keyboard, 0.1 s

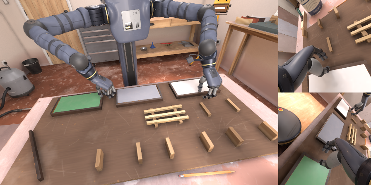R -212 432 526, -21 98 -3, 97 21 13, 30, tips 16 25 125, 24 70 125, 7 70 126, -10 40 66, -21 39 60. L 303 432 507, -8 98 19, -38 -21 90, 28, tips 16 -27 124, 24 -70 126, 6 -70 125, -10 -40 66, -22 -39 60. Base. Camera 482, -4 63 78, 100 6 0

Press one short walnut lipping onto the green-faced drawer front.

R> d5 r1 w1 l3 L> r2 z2
